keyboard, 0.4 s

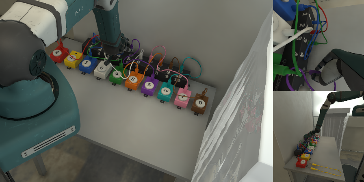R 47 826 1000, 64 70 33, -37 -9 92, 3, tips 17 34 124, 16 59 126, 7 45 63. Base. Camera 1653, 7 75 66, 100 -9 0

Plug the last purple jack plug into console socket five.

> f5 x3 thumb 0 4 -1 index 0 -3 -1
